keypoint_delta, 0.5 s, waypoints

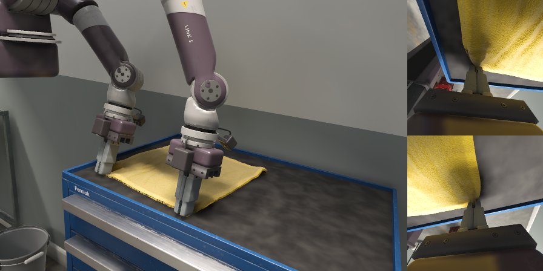R -14 290 501, -13 98 -16, 80 1 -60, 5. L -216 289 652, -19 95 -24, 80 1 -60, 5. Camera 307, 2 28 96, 100 -8 0

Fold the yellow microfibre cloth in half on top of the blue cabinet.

R512467522503501501510500496 L509466522517501496510504502
